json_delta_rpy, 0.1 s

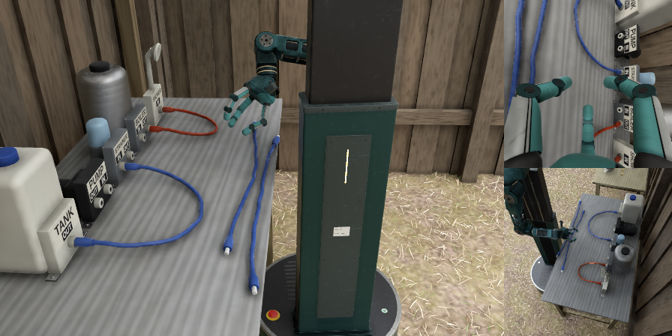R -38 289 139, -44 64 -63, 50 76 41, 58, tips 0 -37 152, 32 18 152, -32 19 152. Base. Camera -1266 257 686, 87 -1 -49, -2 -100 -3

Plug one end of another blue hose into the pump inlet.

{"base": {"forward": -28.4, "left": 0.4, "turn_left": -1.8}}
